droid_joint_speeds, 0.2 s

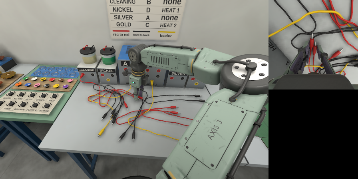R joints 49 115 -99 102 114 -77 163, 730 18 822, 0 1 -100, -90 43 0, 23. Torso joints 564. Base. Camera 240 5 1301, 75 5 -66, 6 -100 0

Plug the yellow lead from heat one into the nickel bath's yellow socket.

[0.30, -0.28, 0.32, 0.24, -0.31, -0.25, -0.42, 0.85, -0.004, 0.000, 0.000, 0.00]
